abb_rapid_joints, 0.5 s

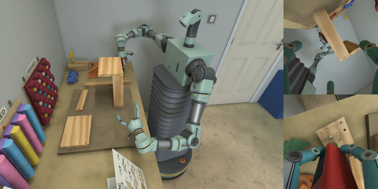R joints 75 86 -80 117 -126 108 141, 333 -466 163, -7 -1 -100, 82 57 -6, 38, tips 0 -23 146, 26 15 146, -25 13 146. L joints 16 30 -6 92 -92 98 -16, 446 144 171, 4 -100 -3, 100 4 1, 128, tips 0 72 146, 62 -36 147, -62 -37 147. Torso joints 427. Base. Camera 653 827 900, -30 -72 -63, -94 33 6
T_ROB_R: MoveAbsJ [75.0,86.3,-80.4,117.1,-126.4,108.4,141.3], vmax, fine, tool0;
T_ROB_R: g_MoveTo 38.1;
T_ROB_R: Set_thumb [0.0,-23.0,145.7];
T_ROB_R: Set_index [26.2,15.3,146.0];
T_ROB_R: Set_middle [-24.5,13.0,145.5];
T_ROB_L: MoveAbsJ [16.4,30.1,-6.5,91.7,-92.3,98.4,-15.9], vmax, fine, tool0;
T_ROB_L: g_MoveTo 128.0;
T_ROB_L: Set_thumb [0.0,72.2,146.5];
T_ROB_L: Set_index [61.7,-36.3,146.9];
T_ROB_L: Set_middle [-62.2,-36.6,146.8];
Set_torso [427.2];
Set_base [0.0,0.0,0.0];

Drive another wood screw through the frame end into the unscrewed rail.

T_ROB_R: MoveAbsJ [74.5,86.3,-80.5,117.2,-126.3,107.6,141.8], vmax, fine, tool0;
T_ROB_R: g_MoveTo 23.5;
T_ROB_R: Set_thumb [0.0,13.9,121.7];
T_ROB_R: Set_index [-18.6,-10.7,109.9];
T_ROB_R: Set_middle [18.8,-10.6,110.6];
T_ROB_L: g_MoveTo 128.8;
T_ROB_L: Set_index [62.4,-37.3,146.6];
T_ROB_L: Set_middle [-62.2,-36.7,146.3];
Set_base [0.0,-0.1,0.0];
